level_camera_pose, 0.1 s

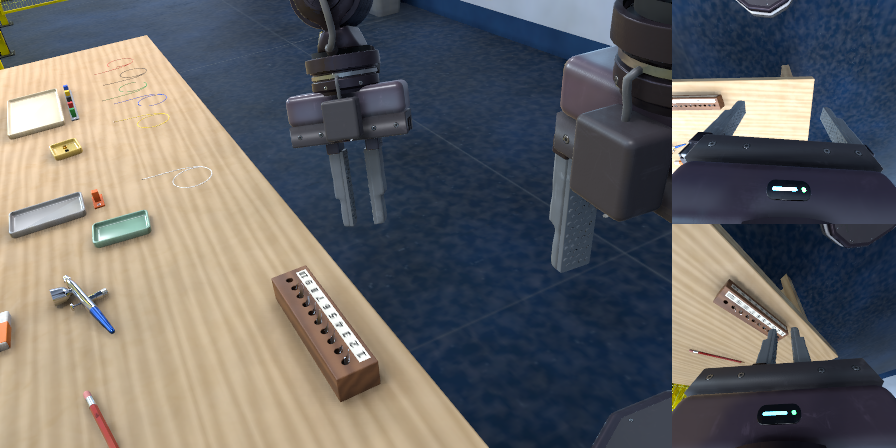R -11 327 505, 4 94 -34, 98 -10 -16, 19. L 131 222 226, 0 100 0, 33 0 -94, 110. Camera 459, -7 56 83, 99 12 0
R497582376504594466598490484019 L533556306500600500533500406110

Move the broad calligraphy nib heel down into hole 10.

R492583371507592462600492499019
